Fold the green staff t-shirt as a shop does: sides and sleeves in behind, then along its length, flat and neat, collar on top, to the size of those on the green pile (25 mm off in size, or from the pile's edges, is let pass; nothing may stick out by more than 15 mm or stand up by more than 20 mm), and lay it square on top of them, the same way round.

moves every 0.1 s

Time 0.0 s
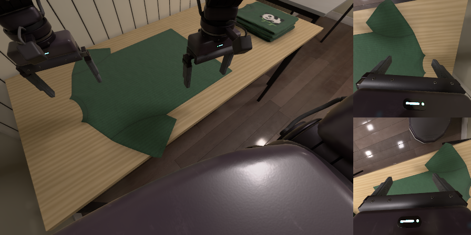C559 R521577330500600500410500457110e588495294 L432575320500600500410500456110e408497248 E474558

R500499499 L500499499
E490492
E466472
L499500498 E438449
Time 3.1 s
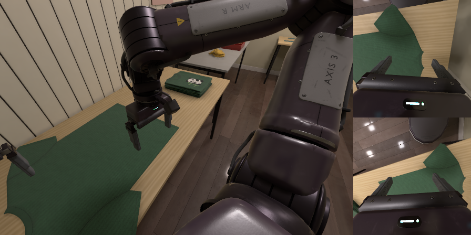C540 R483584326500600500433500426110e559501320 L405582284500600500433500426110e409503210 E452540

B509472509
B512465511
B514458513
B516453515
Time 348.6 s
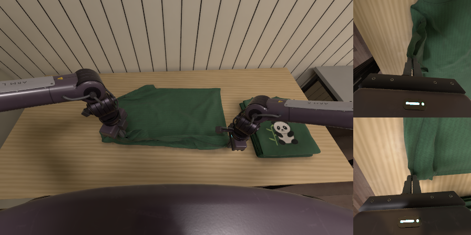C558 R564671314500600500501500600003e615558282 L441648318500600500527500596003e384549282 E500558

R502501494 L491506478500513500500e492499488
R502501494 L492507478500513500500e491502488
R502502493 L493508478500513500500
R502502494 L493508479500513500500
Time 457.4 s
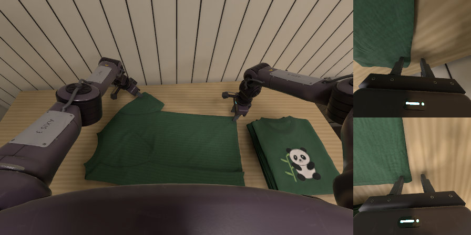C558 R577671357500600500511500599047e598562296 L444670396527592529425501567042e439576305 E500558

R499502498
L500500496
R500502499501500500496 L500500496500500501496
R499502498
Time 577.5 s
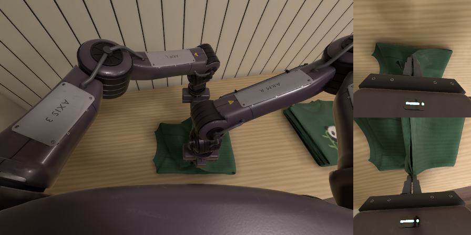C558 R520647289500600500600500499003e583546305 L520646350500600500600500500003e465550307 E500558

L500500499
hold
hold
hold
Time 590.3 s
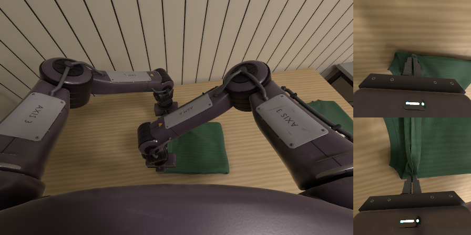C558 R487672290507600500600493499003e541563308 L490671351507600500600493504003e438561309 E500558

R496503499 L496502499
R495504499e497510497 L494503499501501499500
R495504499500500499500e499512497 L494504500501502499500
R495504499 L494504500
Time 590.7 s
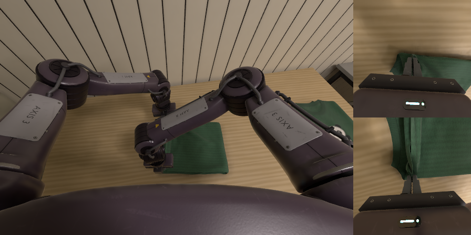C558 R485674290508600500600492499003e539566306 L488673351509600500600491502003e436562309 E500558

R495505499 L494504499500501500500
R495505499500499499500 L494504499500501499500
R495504499 L494504499500502499500
R495504499500500499500 L494503499
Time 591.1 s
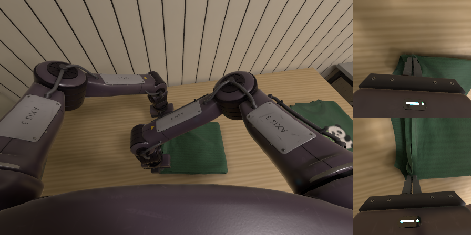C558 R482676290510600500600490499003e536568305 L485675351510600500600490500003e434563308 E500558

R496503499e498508497 L496502499501501500500
R498502499e501511497 L498501499
R500501499e502509498 L499500499
Re501505499 L499500500500500500500
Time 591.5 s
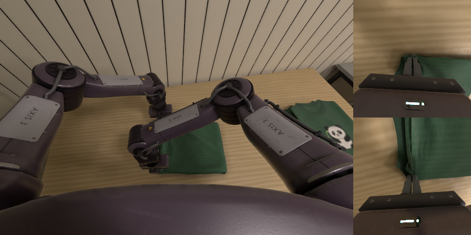C558 R481677290510599500599490499003e536572304 L484676351510599500599490499003e433563308 E500558

hold
L500499499
hold
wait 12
R502500499 L502499499 B500501500
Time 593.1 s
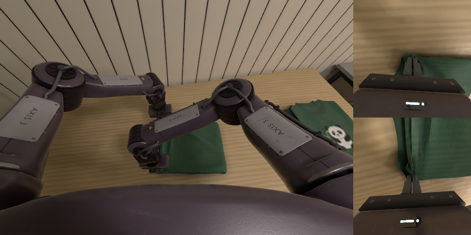C558 R481677290510599500599490499003e536572304 L484676351510599500599490499003e433563308 E500558

R504500499 L504499499 B500503500
R506500499 L506499499 B500506500
R508499500500500499500 L508499499 B500508500
R510499499 L510499498 B500510500
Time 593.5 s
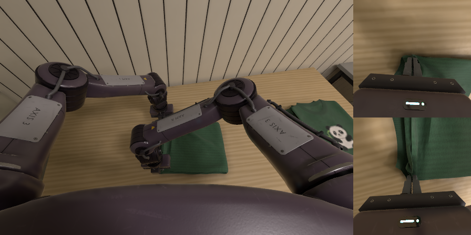C558 R483677290510599500599490499003e537572304 L486676351510599500599490499003e434564308 E500558

R512500499 L511500498 B500512500
R514500499 L513500499 B500514500
R514500499 L514499499 B500515500
R514499499 L514499499 B500515500
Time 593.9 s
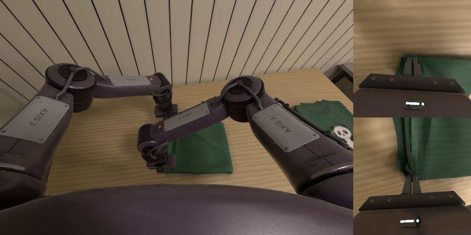C558 R489677290511599500599489499003e542571306 L492676351510599500599490499003e439565309 E500558

R514499499 L514499499 B500514501
R513500499 L513499499 B500513501
R512500499 L512499499 B500512500
R511499499 L511499498 B500510500
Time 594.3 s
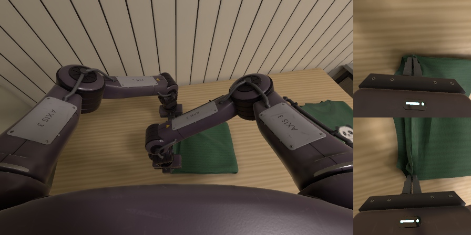C558 R495678290511599500599489499003e547571307 L497676351510599500599490499003e444566309 E500558

R509499499 L508499499 B500508500
R506500499 L505499499 B500506500
R503500499
L501499499
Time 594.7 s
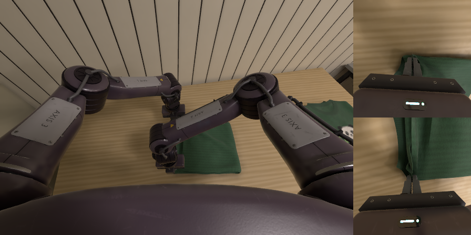C558 R497677290511599500599489499003e550570307 L500676351510599500599490499003e446566308 E500558

R501499499
hold
hold
hold
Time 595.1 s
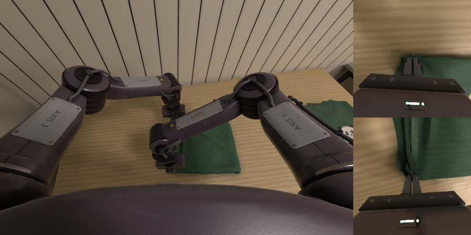C558 R497677290511599500599489499003e549570307 L500676351510599500599490499003e446566308 E500558

hold
hold
R500500499500500500510 L500499499500500500510
R499500499500500500514 L499499499500500500515
R499499499500500501500 L498500498
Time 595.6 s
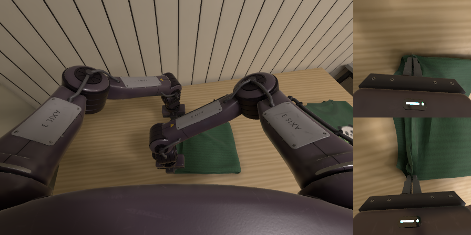C558 R497678290511599499599489499003e549570307 L500676351510599500599490499003e446566308 E500558

R498499499500500501521 L497500499500500501521
R497500499 L497500499
R497500499500501501508 L498500498500501501514
R497500499501501502500 L496500498
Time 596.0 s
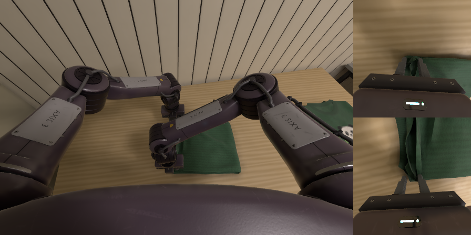C558 R496678290509600499600491499032e550570307 L498677351509600500600491499032e446566308 E500558

R496500499501500502506 L496499499501500501506
R496500499 L496499499
R496499500500500501500 L497500498500500501500
R496499500 L496500499500500502500
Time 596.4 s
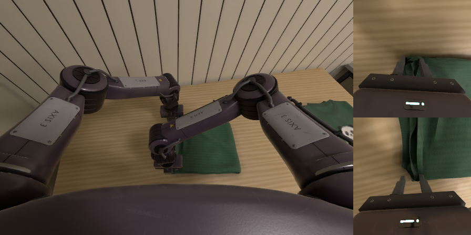C558 R494678290507600500600493499038e550571307 L497677351508600500600492499038e446566308 E500558

R496499500500500501505 L495499499500500502504
R495499499500500502500 L494499499
R494499499 L493499498500500501500
R494499499500500501500 L494498498500500502500
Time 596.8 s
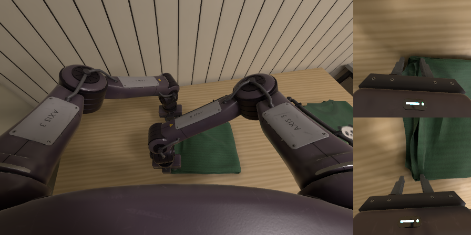C558 R492677290505600500600495499043e549571307 L494677351506600500600494499042e445566309 E500558

R494499499500500502503 L494498499500500502504
R496498499 L495499499
L497498499
R500496499 L498496499
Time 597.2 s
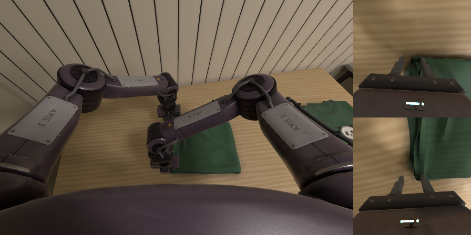C558 R490677290504600500600496499046e549571307 L492676351504600500600496499046e444565309 E500558

R501494499500500499505 L499495498500500500504
R501492499 L500492498500500499500
R502489499501500499500 L500489498500500498500
R502488499501500498500 L499488498500500498500
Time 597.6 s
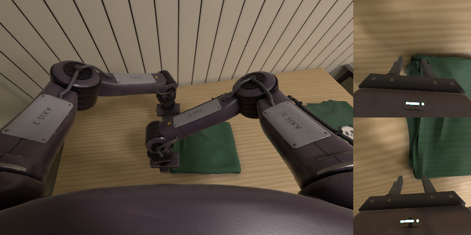C558 R490674290505600500600495499051e549569307 L492673351505600500600495499050e441563309 E500558

R502487499500500498504 L500488498500500498504
R502488500500500498500 L501488498
R503489500500500498500 L500489499500500499500
R502492499 L500492498500500499500
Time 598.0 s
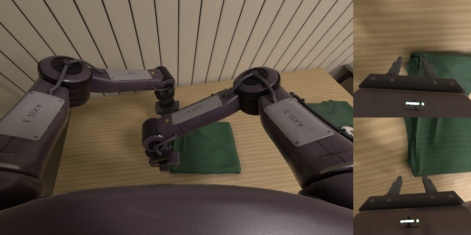C558 R491669290508600500600492499055e548566308 L492669351508600500600492499054e438560309 E500558

R501495499500500499500 L500494498500500499500
R501497499
L500498499500500500503
hold
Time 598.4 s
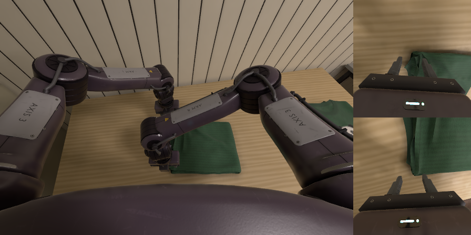C558 R491667290509600500600491499055e548566308 L492667351509600500600491499054e437559309 E500558

hold
hold
hold
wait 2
R500501499500500500503 L502501499500500499500
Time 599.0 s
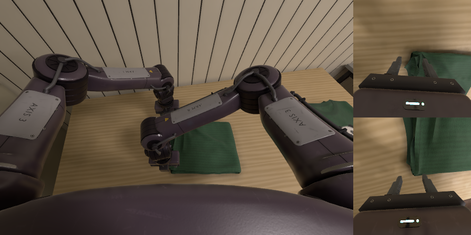C558 R491667290509600500600491499055e548566308 L492667351509600500600491499057e437559309 E500558

R501503498500500499505 L503503499500500499503
R501504498500500498500 L504504499500500499500
R501506498500500498508 L504506500500500498505
R501507498 L504507500500500498500
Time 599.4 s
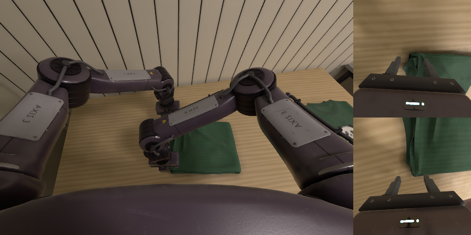C558 R491670290511599500599489499063e546567308 L494670351511599500599489499062e438561309 E500558

R501507498500500499500 L503507499500500498500
R501507498 L502507499
R500508499500500499500 L501507499
R500509499 L501508499
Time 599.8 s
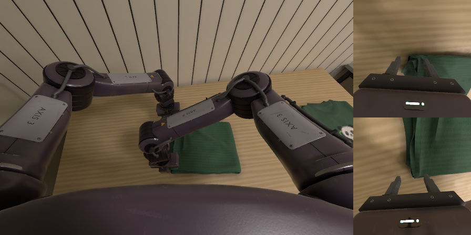C558 R491673290513599500599487499063e545569307 L494673351513599500599487499062e439564309 E500558

R500509499 L500509498
R501509499 L500509498
R501510499 L500509499
R501510499 L500509499501500499500
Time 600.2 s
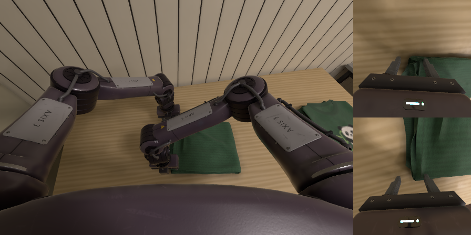C558 R492678290513599500599487499063e544571306 L494678351513599500599487499062e440566308 E500558

R500509499 L500509499
R500507499 L500508498500500500500
R500506500 L500506499
R501504499 L500503499
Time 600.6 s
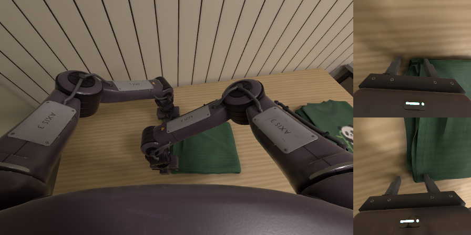C558 R491681290513599500599487499063e543573305 L494681351513599500599487499062e441569308 E500558

R501502499500500499500 L501502499
R500501499
L500500498
hold
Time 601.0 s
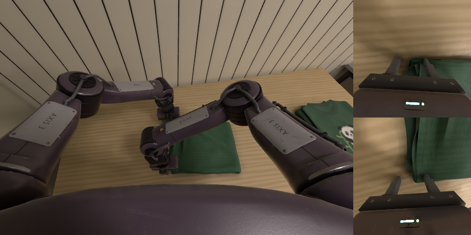C558 R491682290514599500599486499063e542574305 L494682351514599500599486499062e442569308 E500558

hold
hold
hold
R501500499
hold
hold
R501499499
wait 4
R501500500
